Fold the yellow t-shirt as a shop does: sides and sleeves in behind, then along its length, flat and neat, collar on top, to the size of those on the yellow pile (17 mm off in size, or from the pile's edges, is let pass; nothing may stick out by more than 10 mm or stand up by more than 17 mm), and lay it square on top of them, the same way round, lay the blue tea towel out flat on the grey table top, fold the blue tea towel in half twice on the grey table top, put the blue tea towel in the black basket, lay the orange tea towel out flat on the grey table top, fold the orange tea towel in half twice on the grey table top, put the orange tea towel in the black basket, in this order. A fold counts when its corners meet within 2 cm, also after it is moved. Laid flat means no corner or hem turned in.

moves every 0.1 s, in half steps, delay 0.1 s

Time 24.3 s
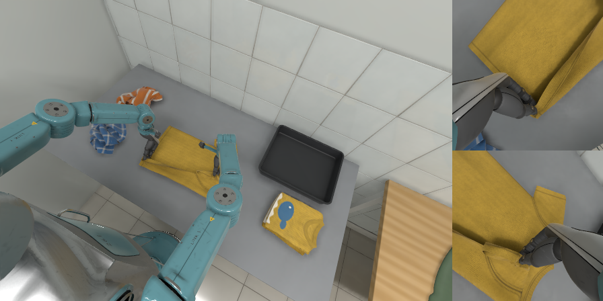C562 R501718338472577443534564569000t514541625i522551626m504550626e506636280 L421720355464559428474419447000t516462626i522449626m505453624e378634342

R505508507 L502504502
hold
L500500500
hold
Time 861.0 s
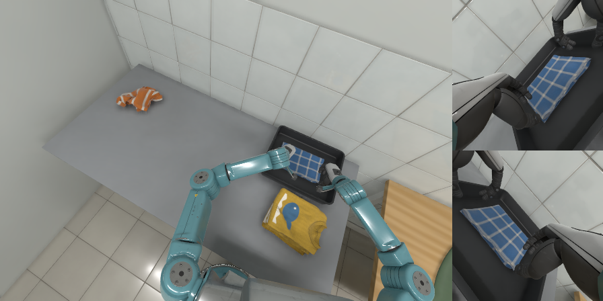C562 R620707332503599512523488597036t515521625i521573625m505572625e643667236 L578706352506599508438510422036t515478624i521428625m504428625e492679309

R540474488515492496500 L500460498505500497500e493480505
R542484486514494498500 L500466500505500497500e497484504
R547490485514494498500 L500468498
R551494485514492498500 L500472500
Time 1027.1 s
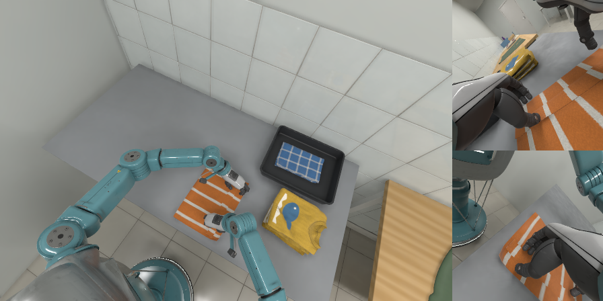C562 R504720279511599495410512542031t516524624i521569626m504570625e542664207 L524720319512599494410513542034t515477625i521428625m504428625e427679326

R493500509505502509500t500501500i500498500m500499500 L491500507503504508500t500496499i500502500m500501500
R493502509504504511500t500506499i500495499m500497499 L489502504503504508500t500499500i500501500m500501500
R495504507503504508500t499498501i500502501m500499501 L492504503503504507500t500495499i500502500m500501500
R495504503503504505500m500499500 L496504501503504505500t500490497i500506498m500503499
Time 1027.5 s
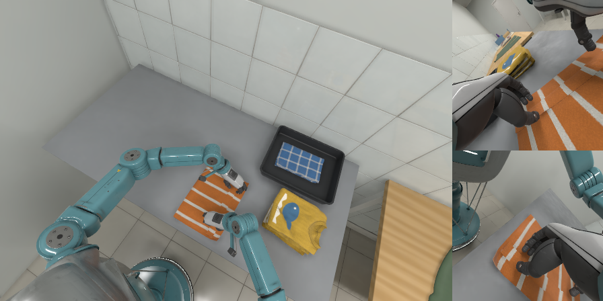C562 R502720282504600499410504544024t516528624i521565625m504568625e542667206 L522720320506600496411507544027t516473624i521432625m504431625e428677327

R498502502502502502500 Lt500499500i500501500m500500501
Lt500504501m500500501
Rt500499500 L500500502i500497501
hold
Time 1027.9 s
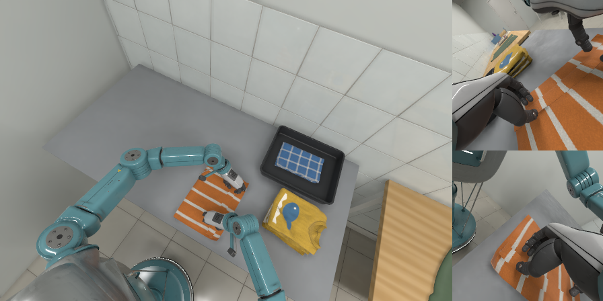C562 R501720282501600500411501546025t515527625i521567626m504567625e543668206 L521721320504600498411505546022t515470624i521434625m504432625e429677327

R500502500
R500504500 L500504500
R500508500 L500506500
R500510502 L500508498
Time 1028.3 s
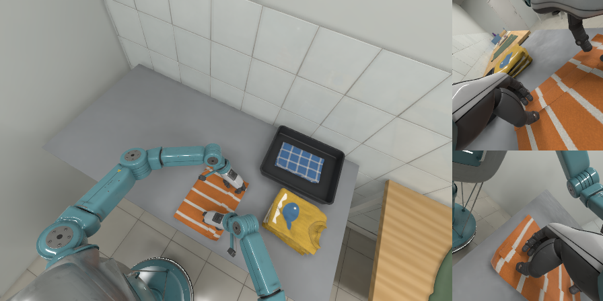C562 R501721282501600500411501546026t515526624i521567626m504567625e542668206 L521721321504600497411505546026t515473624i521433625m504432626e429677327

R500510502 L500510498
R500510500 L498510500
R500508500 L498508500
R500504500 L500504500500500498500
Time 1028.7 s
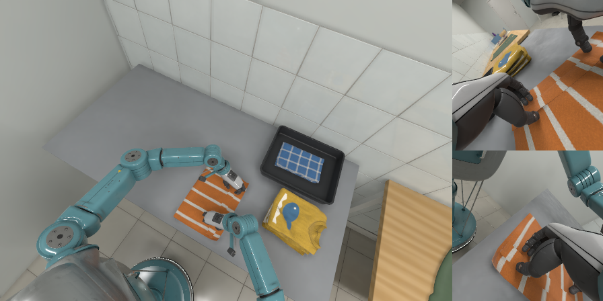C562 R501723282501600500411501546026t515526624i521567626m504567625e542670206 L521723320504600497411505546026t515473624i521433625m504432626e428678326

L500502500
hold
hold
R500500500
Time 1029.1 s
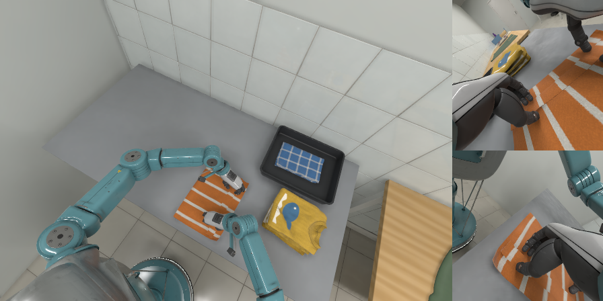C562 R501723282501600500411501546026t515526624i521567626m504567625e542670206 L521723320505600498411506546026t515473624i521433625m504432626e428678326

R500502500 L500502500
R500504500
R500504500 L500504500
R500506500 L502504500
Ri500501500
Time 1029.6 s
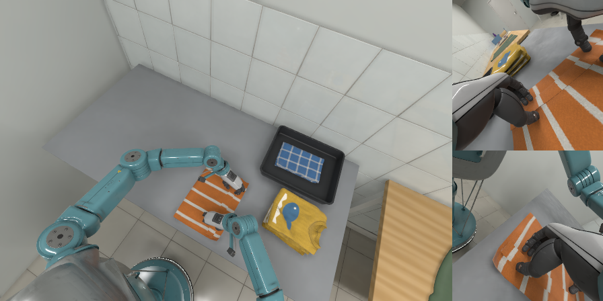C562 R501724282501600500411501546026t515526624i521567625m504567625e542670206 L521724320505600498411506546026t515473624i521433625m504432626e428679326

R500506500498500498500 L500504500
Lt499500500
Ri500502500
Rt500503500i500499500m500498500 Lt500497500i500502500m500504500
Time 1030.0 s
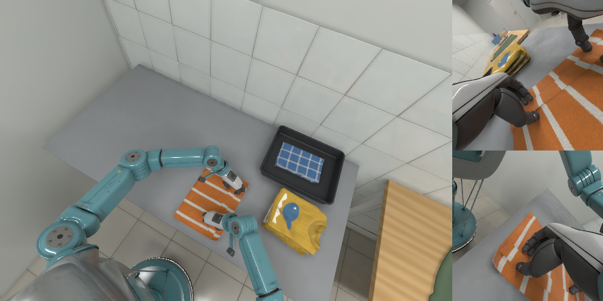C562 R501724282502600499411502546025t515526624i521566625m504567625e542670206 L521724320505600498411506546026t515474624i521433625m504432626e428679326

Rt500506500i500497500m500496500 Lt500495500i500504500m500506500
hold
Rt500505500i500497501m500496501 L500506500t500495500i500504500m500504499
R502504498i500497501 Lt500497499i500502500
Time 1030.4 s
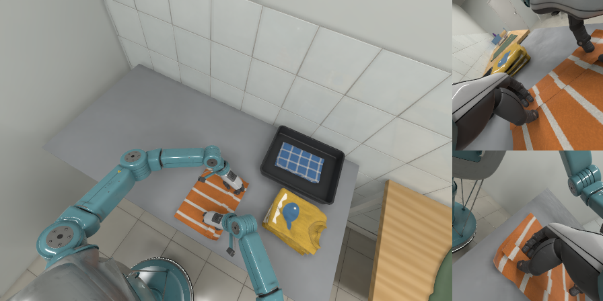C562 R501724282502600499411502546019t515530625i521564625m504564625e542670206 L521724320505600498411506546019t515470624i521436625m504437626e428679326

Rt501505499i500498500m500499500 Lt501490497i500506498m500504498
Rt501513496i500493497m501496498 Lt502484495i500510497m500506498
Rt501516495i500491497m501494498 Lt502484495i499510497m500506498
Rt501511497i500493498m500496499 L500504500
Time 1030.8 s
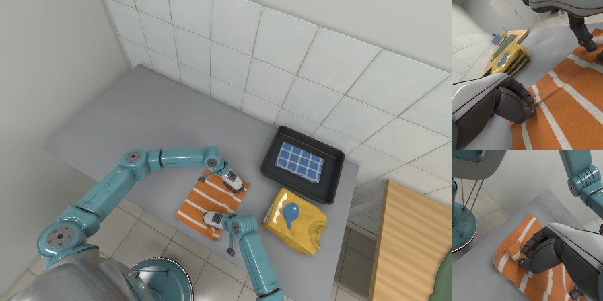C562 R501724282502600499411502546007t515538623i521560624m504560625e542670206 L521724320505600498411506546002t516459622i521444623m504442624e428679326

R502504500i500497499 Lt500493497m500503499
Rt501502500i500498500 Lt500496499i500504499
R500506500t501500500i500499500 L502506502t500499500i500502500m500502500
Rt500498501i500499500m500500501 Lt500501501i501500500m500501500
Rt500498501 L500506500t500502501m500501501
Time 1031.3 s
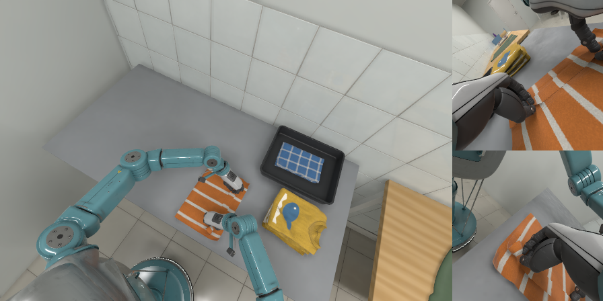C562 R501724282502600499411502546002t515541622i521558625m504558624e542670206 L521724320505600498411506546000t516459622i521444624m504443624e428679326

Rt500497501i500501500 Lt500502501i500498501m500500501
Lt500502501
Rt500497501 Lt500502501i500498501
Rt500497501i500501501m500501500 L500508502t500502501
R502504500
Rt500496501 Lt500503501
R502506500
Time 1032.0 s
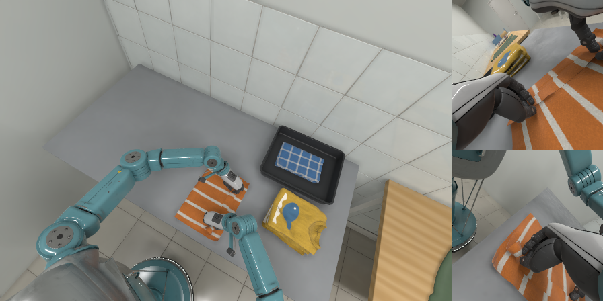C562 R501724282502600499411502546004t515539623i521559625m504558625e542670206 L521724320506600498411506546003t516461623i521443624m504444624e428679326

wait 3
Rt501503500i500498500m500499500 Li500498501
Rt502509497i500495498m500497499
Rt502515494i499491496m500495498
Rt502515494i499490496m500495498
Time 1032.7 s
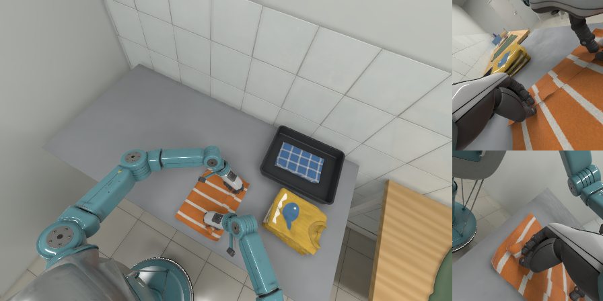C562 R501724282502600499411502546003t515539623i521558625m504557625e542670206 L521724320506600498411506546003t516462623i521443625m504444624e428679326

R500506500
hold
hold
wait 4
R502500500
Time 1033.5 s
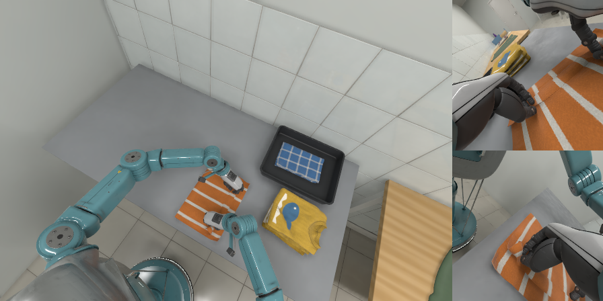C562 R501724282502600499411502546000t514543622i521557624m504554623e542670206 L521724320506600498411506546003t516462623i521443625m504444624e428679326

R502498500
R502498500
R502496500
R502494500
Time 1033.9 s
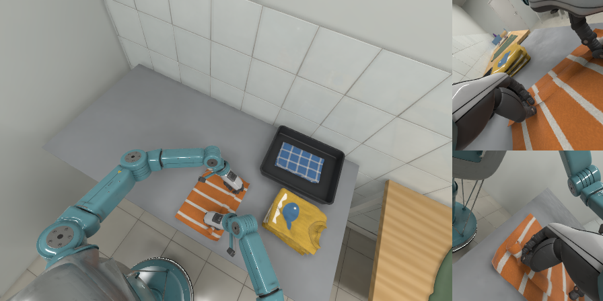C562 R501723282502600499411502546000t514545621i521557624m504554623e542670206 L521724320506600497411506546003t516462623i521443625m504444624e428679326

R500492500
R500492500
R502494500
hold
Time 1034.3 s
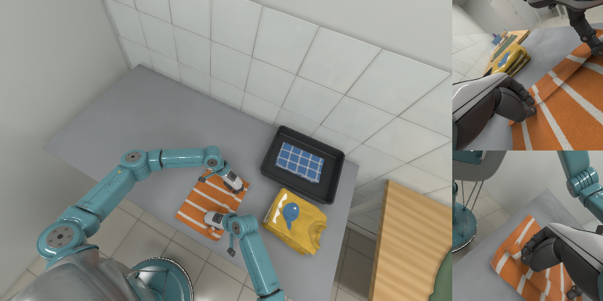C562 R501721282502600499411502546000t514545621i521557624m504553623e542669206 L521724320506600497411506546003t516462623i521443625m504444624e428679326

hold
hold
L500500500
L498498502
R500500500 L498496502
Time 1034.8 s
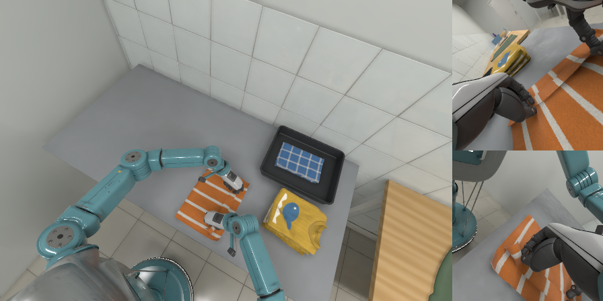C562 R502721282502600499411502546000t514545621i521557624m504553623e542669206 L521724320505600498411506546005t515463624i521442625m504444625e428679326

L500494500
L500494500
L500498500t500503500i500498500m500496500
hold
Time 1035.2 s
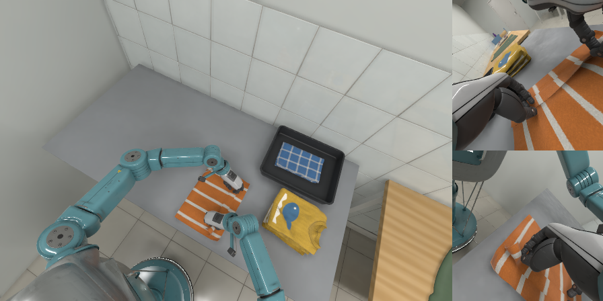C562 R502721282502600499411502546000t514545621i521557624m504553623e542669206 L521723320505600498411506546007t515464624i521441625m504444625e428678326

hold
hold
R500500500 L500498500t500502500i500499500m500498500
L500496500498500498500t500507500i500493500m500493500
R502498498502500502500 L500492500497500495500t500512500i500488500m500488500
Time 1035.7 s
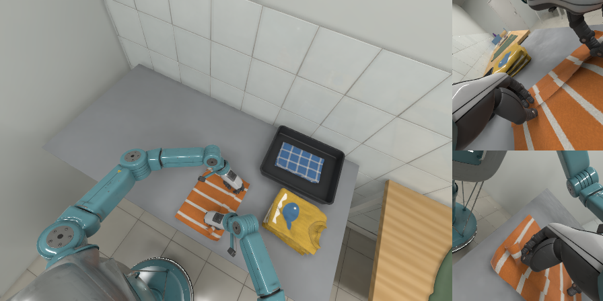C562 R502721282502600499411502546000t514545621i521557624m504553623e542669206 L521723320505600498411506546012t515467624i521439625m504440625e428678326

R502496498501500504500 L498490500497500493500t500513500i500487500m500487500
R502496498501500504500 L500486500496500489500
R504496499501500504500 L500486500494500487500
R504496499503500505500 L498488500492500487500
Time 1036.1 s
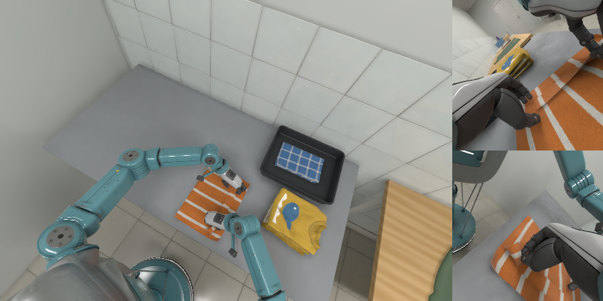C562 R502721282500600500411500546000t514545621i521557624m504553623e543669205 L521720320510599495412511546039t515480624i521426625m504426625e426679327

R504496499503500505500 L500488498492500487500
R504496499503500505500 L500490498492500487500
R505496497501500506500 L500492498492500485500
R505496497501500506500 L498494498492500485500
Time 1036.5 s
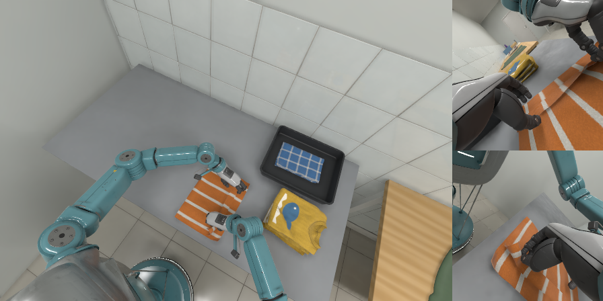C562 R502720282497600502411496546000t514545621i521557624m504553623e544670203 L521718320519598490413521545042t515481624i521425625m504425625e422681327

R507498497503500505500 L496498499492500487500
R507498497503500505500 L494504499494500487500
R507498497503500507500 L492508501494500487500
R508498497503500507500 L490510502494500489500
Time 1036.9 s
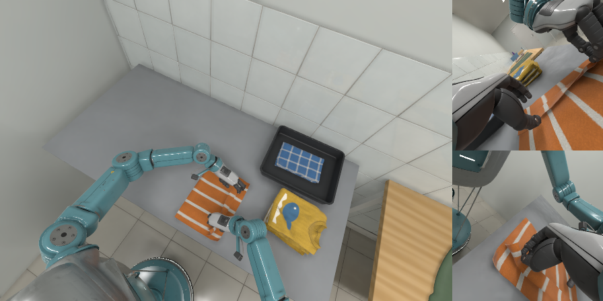C562 R504719281492600504411491545000t514545621i521557624m504553623e544672201 L521717319530594484417534543042t515482624i521425625m504425625e418685327

R508498497503500507500 L490510502495500491500
R505498497 L492508501497500493500
R502500498502500502500 L496506501499500496500
L498504502498500498500
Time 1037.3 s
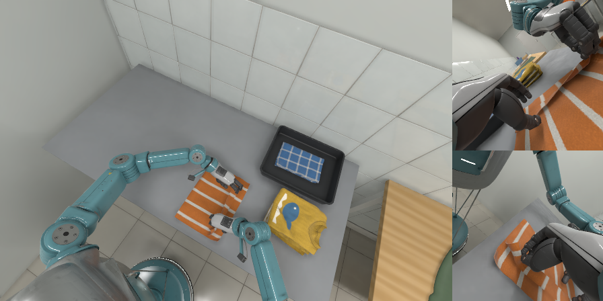C562 R505718280488599506412487545000t514545621i521557624m504553623e545673200 L519719320537591481419541542042t515482624i521425625m504425625e414689326

hold
hold
hold
R500500498500500502500 L500500498
R502500498 L499500494
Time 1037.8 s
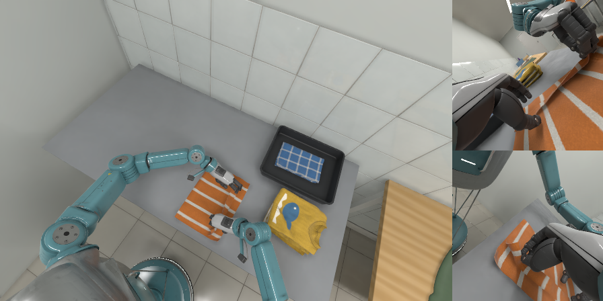C562 R505718280488599507412486545000t514545621i521557624m504553623e545674199 L519719320538591481420542542042t515482624i521425625m504425625e414689326

R504500499501500504500 L498500490
R505498497503500505500 L498502488
R507498495503500507500 L498502486
R507500497503500507500 L498502486
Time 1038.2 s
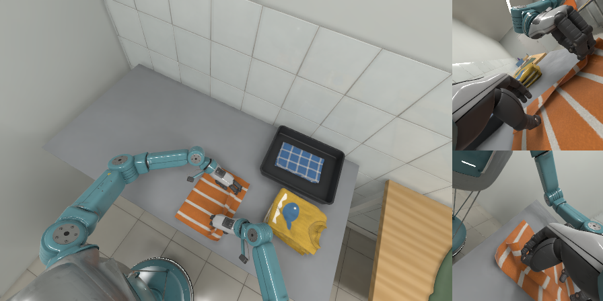C562 R506718280485599508412483545000t514545621i521557624m504553623e545675198 L519719318538591481420542542042t515482624i521425625m504425625e413689326

R507502497503500507500 L500502486
R509502495503500508500 L500502486
R509502495503500508500 L502502484
R509502495505500509500 L504502484
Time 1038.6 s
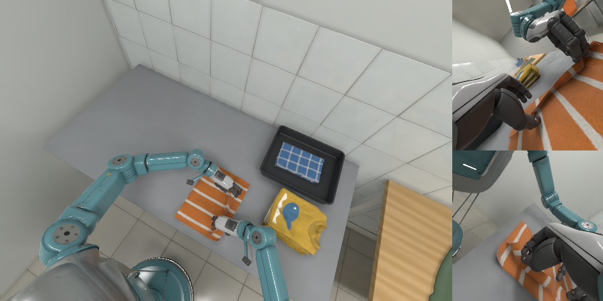C562 R507718279480597510413477545000t514545621i521557624m504553623e546677196 L519720315538591481420542542042t515482624i521425625m504425625e412690326

R509504495505500509500 L508502487
R508504497505500509500 L509500491
R507504497505500507500 L511500494
R507504497503500507500 L509500495
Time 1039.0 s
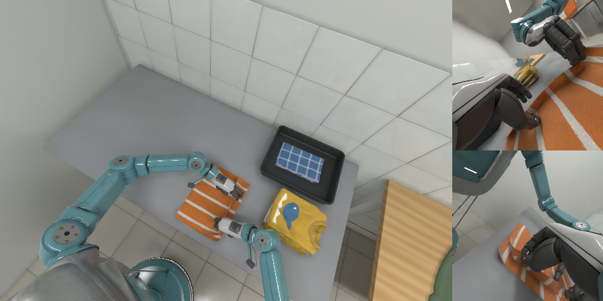C562 R509719278473596513415470544000t514545621i521557624m504553623e546680194 L520720312538591481420542542042t515482624i521425625m504425625e413690326

R504502499503500507500 L507500497
R502502500 L504500499
L502500498
hold
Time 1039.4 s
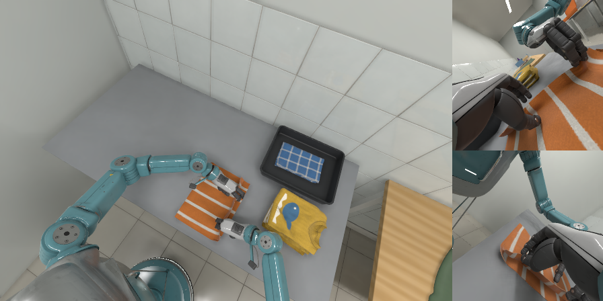C562 R509719278470594515416466543000t514545621i521557624m504553623e545682193 L522720311538591481420542542042t515482624i521425625m504425625e415690325

hold
hold
hold
hold
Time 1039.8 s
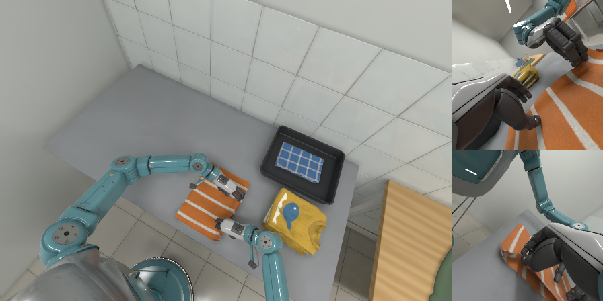C562 R509719278470594515416466543000t514545621i521557624m504553623e545682193 L522720311538591481420542542042t515482624i521425625m504425625e415690325

hold
hold
R502500498502500502500 L500498502500500502500
R503502496501500504500 L502496502501500504500e503486507
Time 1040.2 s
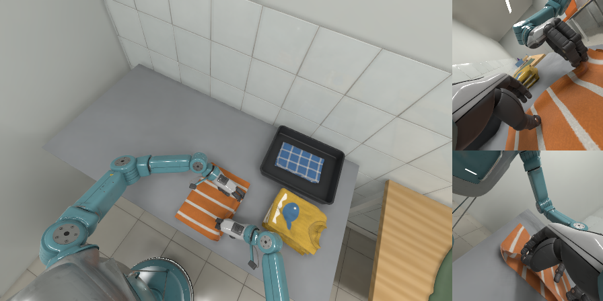C562 R509719278470594515416466543000t514545621i521557624m504553623e545682193 L522720311538591481419542542042t515482624i521425625m504425625e415690325

R507504497503500508500 L503492505503500507500
R508506497504500511500 L503488507505500509500
R509508495506502511500 L503488507505500509500
R509508495506502511500 L503488505505500509500
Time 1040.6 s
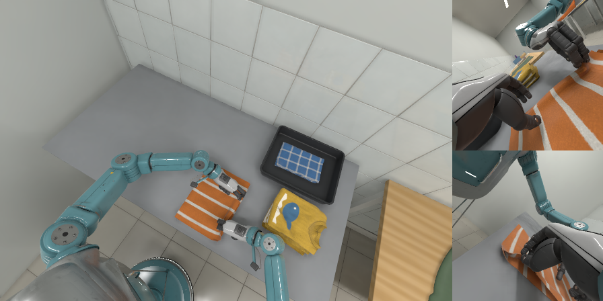C562 R511720277464591518419460542000t514545621i521557624m504553623e545684192 L522718312533593483417537543042t515482624i521425625m504425625e417687327

R509508495506500511500 L505490507505498509500
R507508497505500509500 L507490507507500509500
R505508497505500509500e497508495 L507492507506500511500
R507508497505500509500 L507490507504500511500
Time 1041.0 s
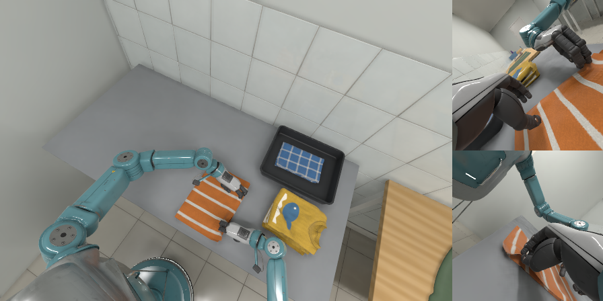C562 R512722277457588522422452541000t514545621i521557624m504553623e544688190 L523716314526596487415529544042t515482624i521425625m504425625e420683327

R505508497503500508500 L505492505503500507500
R502506498503500507500 L504498503501500504500
L502498500502500502500
hold
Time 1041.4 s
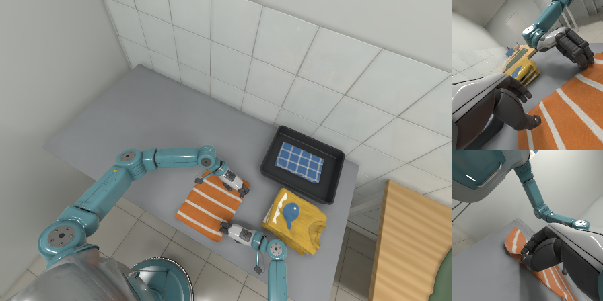C562 R513723276453585524425447539000t514545621i521557624m504553623e543690189 L524715315522597489414525544042t515482624i521425625m504425625e423681327

hold
hold
R502498500t502507497i500492497m500501500
R504498499t501497500i500500499m500506501
R504498499t501485503i500508501m500512502
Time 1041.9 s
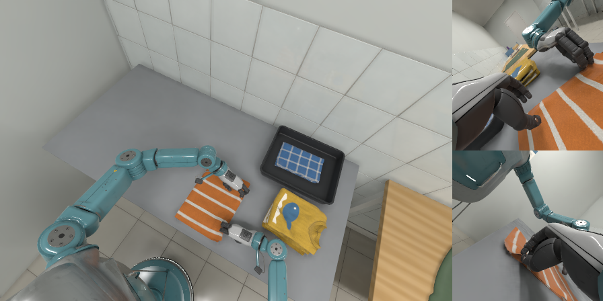C562 R513723276453585524425447539000t515545621i521557624m504554623e543690189 L524715315521597489414524544042t515482624i521425625m504425625e423680327

R504498499t501480503i500511501m500514502
R504498499t500483503
R505498497
R505500497t499492501i500502500
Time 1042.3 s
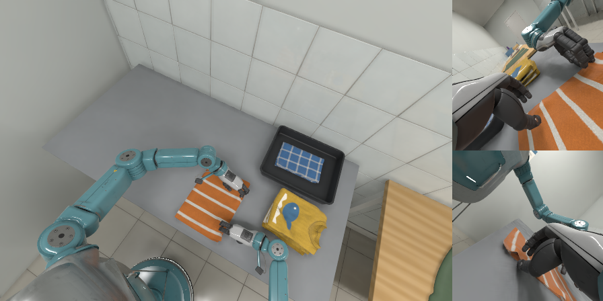C562 R514722276453585525425447539022t515530624i521567625m504568625e543689189 L524715315522597489414524544042t515482624i521425625m504425625e423680327

R505502497
R504502499t500492501
Rt500492501
Rt500492501
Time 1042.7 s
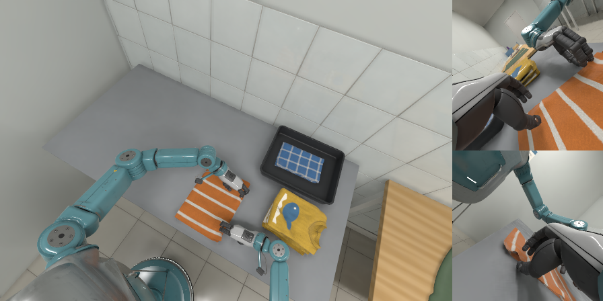C562 R514722275452585524425447539026t515528624i521568625m504569625e544689189 L524715315522597489414524544042t515482624i521425625m504425625e423680327

Rt499492501
Rt499488501i500503500m500503500 Lt500503500i500497500m500497500
R502502498498500498500t499481501i500509500m500509500 L500498502500500502500t500507500i500493500m500493500
R504498499499500496500t499474500i500513500m500513500 L499494506501498504500i500494500
R508494497497500493500t500474499 L497486510503496507500
R509492495495500491500t500476499 L494480513505494509500
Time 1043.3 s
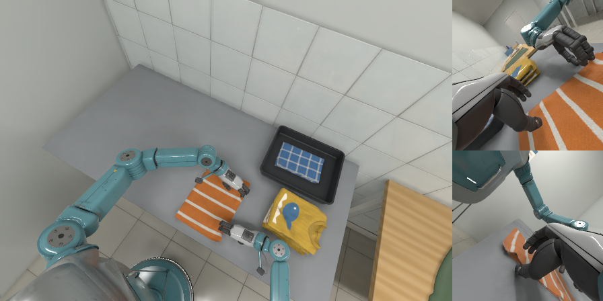C562 R515721275453585524424448539041t515520624i521576625m504576625e544688189 L523714315520597490413523544052t515487624i521419625m504419625e424680327

R507488495494500489500t500482498 L494478513504494511500
R505484495494500487500t500488499 L494480513504494511500
R502478498494502487500t500501500 L494482511505496509500
R498474500492502487500t500512501 L492484511503498507500
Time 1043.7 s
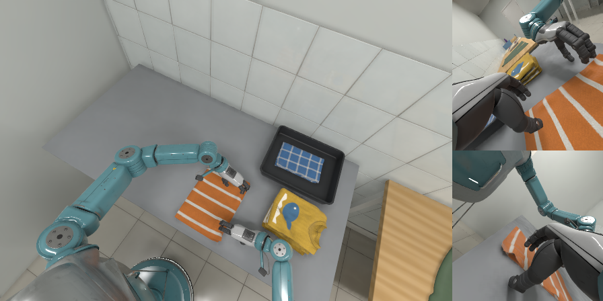C562 R516718274460589520421455541069t515497623i521582625m504582625e546685188 L522710318514599493410515541055t515488624i521419625m504418625e424675328

R496474501492502487500t500514501 L495486509503498507500
R494474501492504487500t500510501e512464502 L495486509503496507500
R493474503492504485500 L497488510501496504500
R490472502494504485500 L495490507501496504500
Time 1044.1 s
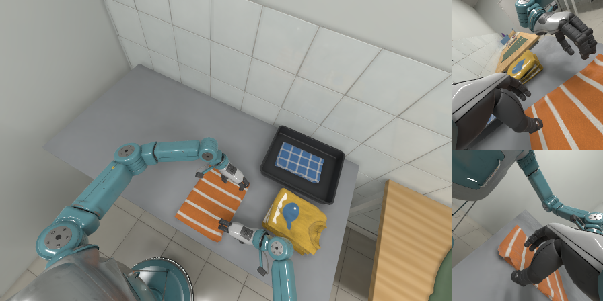C562 R516713274470594516418466545057t515509624i521582625m504582625e548678188 L520707321509600496408510539055t515488624i521419625m504418625e425672329

R487472504494502487500t500501500 L497490508501496504500
R487476504494502489500 L497492506503498505500
R489482504495502493500 L499496504501498504500
R493490503497502495500
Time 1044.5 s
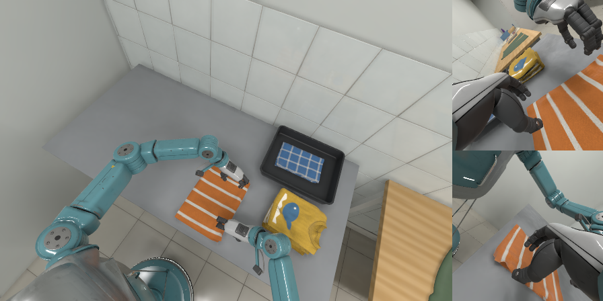C562 R514707275480597512416477548055t515512624i521582625m504582625e549671190 L519705322506600498407506537055t515488624i521419625m504418625e425670329

R498494500 L500500500
R498498500
hold
hold
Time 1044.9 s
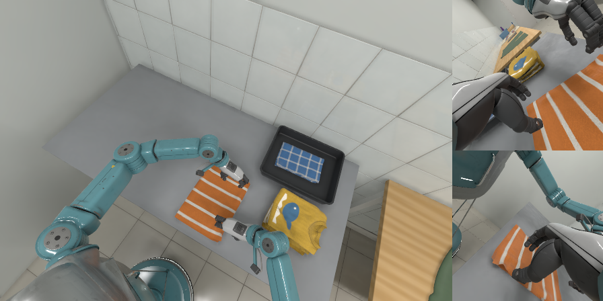C562 R513706275482598510416479550055t515512624i521582625m504582625e550670191 L519705322505600498407505536055t515488624i521419625m504418625e426670329

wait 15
B499500501
B494496507
B485489519
B474481532
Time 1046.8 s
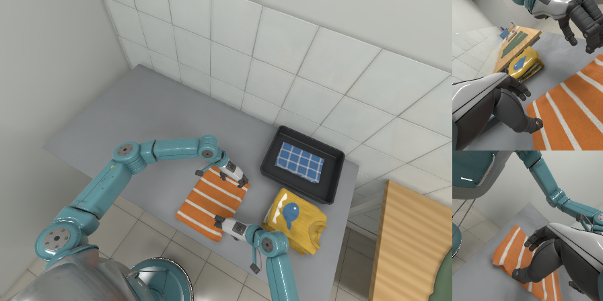C562 R512706275482598510415479549055t515512624i521582625m504582625e549670191 L518705322505600498407505535055t515488624i521419625m504418625e424670328

B464475543
B457469552
B453465559
B451464561
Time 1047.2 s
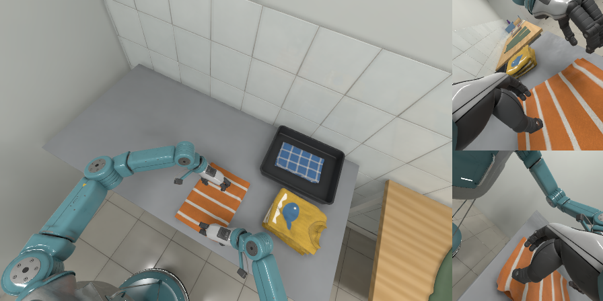C562 R500706270481598508411479540055t515512624i521582625m504582625e544670190 L501705318505600498403505526055t515488624i521419625m504418625e403670310

B451464560
B454466557
B460471551
B468477541
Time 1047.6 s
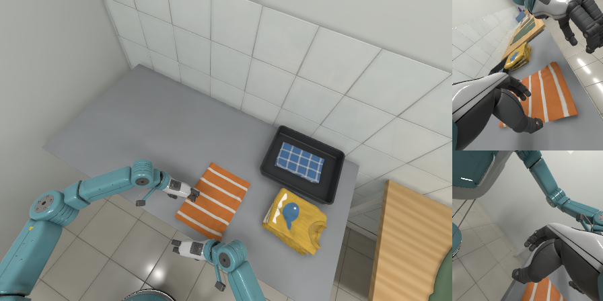C562 R476706255480598504404479520055t515512624i521582625m504582625e538670187 L468705302506600499400506505055t515488624i521419625m504418625e377670279

B477483529
B487491516
hold
hold
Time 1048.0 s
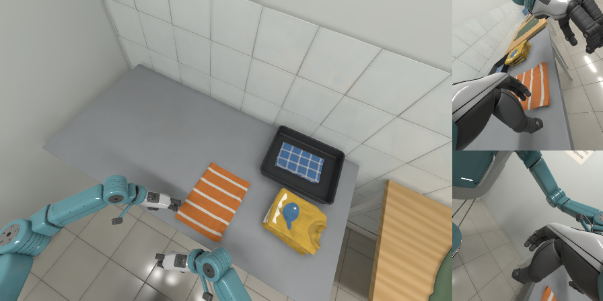C562 R467705247479598502403479511055t515512624i521582625m504582625e535670185 L454704293506600500400506496055t515488624i521419625m504418625e365670262

hold
hold
hold
hold
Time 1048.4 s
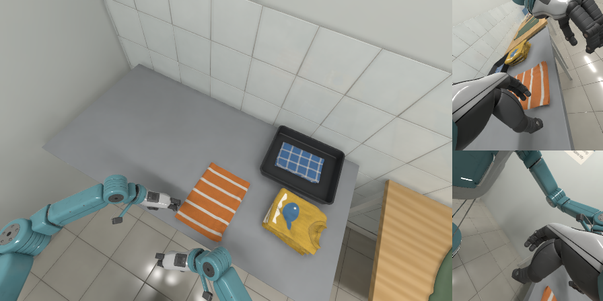C562 R467706248479598502403479511055t515512624i521582625m504582625e535670185 L454705294505600500400505496055t515488624i521419625m504418625e366670262

R502500500
R504500501500502500500 L502500500500498500500
R508500503500506500500 L504500503500496500500
R511500506498510498500 L504500503500496500500
R517500509498514498500 L506500503500494500500
